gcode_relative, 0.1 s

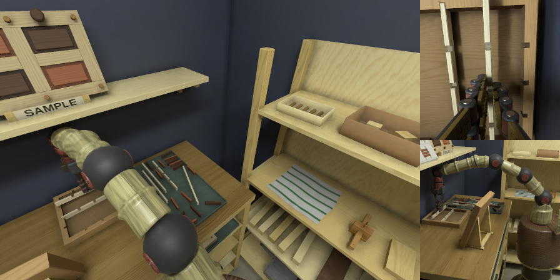R 797 -137 76, 0 2 -100, 93 -36 0, 7. Base. Camera 22 113 771, 38 -71 -59, -88 -48 1

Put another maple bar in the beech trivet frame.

G91 G1 X-0.8 Y0.6 Z-1.1 A0.0 B0.0 C0.0 S0.4
